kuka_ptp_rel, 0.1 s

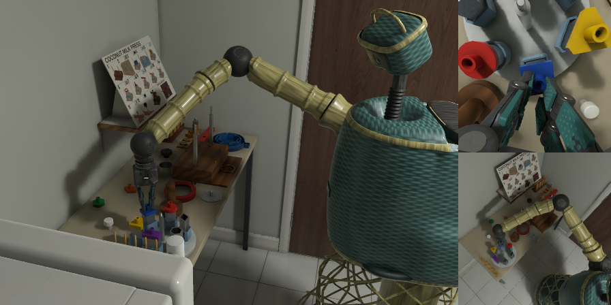R joints 115 20 50 88 117 62 -57, 819 -40 120, 1 1 -100, 94 35 1, 15. Torso joints 581. Camera 426 1236 1005, 7 -88 -46, -100 -9 2

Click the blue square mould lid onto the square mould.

PTP_REL {A1 0.01, A2 -0.06, A3 -0.02, A4 -0.02, A5 -0.05, A6 0.06, A7 -0.03}
GRIP(8.4)
